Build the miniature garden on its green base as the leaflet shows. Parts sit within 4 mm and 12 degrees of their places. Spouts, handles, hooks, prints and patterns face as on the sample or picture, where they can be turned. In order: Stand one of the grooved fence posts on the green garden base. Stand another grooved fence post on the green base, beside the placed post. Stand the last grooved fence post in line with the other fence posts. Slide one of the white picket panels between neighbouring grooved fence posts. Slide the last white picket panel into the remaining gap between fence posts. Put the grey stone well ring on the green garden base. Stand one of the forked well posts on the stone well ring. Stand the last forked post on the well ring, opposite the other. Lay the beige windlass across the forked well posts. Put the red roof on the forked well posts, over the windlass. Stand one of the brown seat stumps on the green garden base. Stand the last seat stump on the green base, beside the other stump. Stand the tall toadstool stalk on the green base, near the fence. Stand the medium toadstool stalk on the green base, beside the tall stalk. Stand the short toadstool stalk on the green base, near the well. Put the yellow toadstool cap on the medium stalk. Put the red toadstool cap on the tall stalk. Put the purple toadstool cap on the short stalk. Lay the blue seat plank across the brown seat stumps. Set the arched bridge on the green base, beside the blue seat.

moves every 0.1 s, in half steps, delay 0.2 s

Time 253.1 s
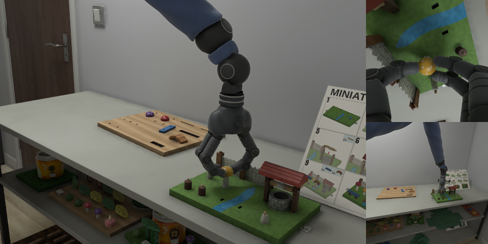C517 R533600478499600498405499469023t500475658i515520661m485520660e438447479

R498508499503500495500
R498510499501500494500
R497510501501500494500
hold
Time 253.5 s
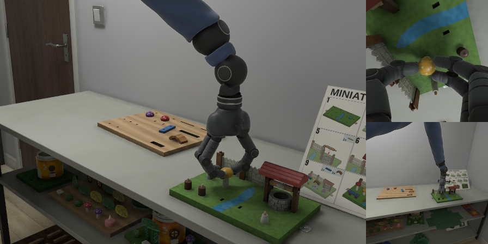C517 R533601478503600499405503469022t500475658i515520660m485520660e437447476

hold
hold
R496502500
R497498498t500511496i500490496m500491496
